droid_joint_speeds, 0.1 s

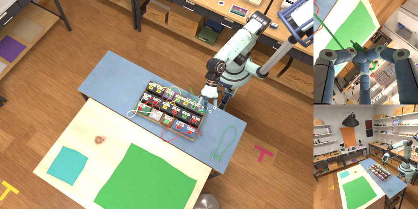R joints 13 -5 98 -141 -43 127, 542 -17 404, 69 26 -68, 64 23 73, 0, tips 0 -6 131, 8 3 135, -8 2 135. Torso joints 255. Base. Camera 1089 -24 1626, -34 -18 -92, -51 86 2

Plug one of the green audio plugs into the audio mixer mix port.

[0.39, -0.14, 0.07, 0.27, -0.37, -0.43, 0.81, 0.000, 0.000, 0.000, 0.000, 0.000, 0.000, 0.000, 0.000, 0.000, 0.000, 0.000, 0.000, 0.00]
